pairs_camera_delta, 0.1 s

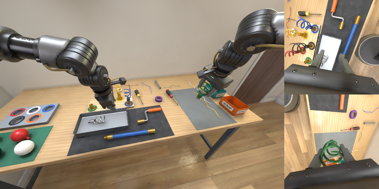R 315 -23 520, 3 54 84, -43 -75 50, 54. L -143 51 522, 9 55 83, 23 80 -55, 48. Base. Camera 581, 0 -79 -61

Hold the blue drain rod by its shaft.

R: position x=-12 y=+8 z=+1 rotation rx=-2.0 ry=-6.4 rz=+2.6 grip=-12 | L: position x=+17 y=+20 z=+9 rotation rx=-2.5 ry=+1.7 rz=-0.6 grip=-12 | base forward=+0 left=+0 turn_left=+0.0
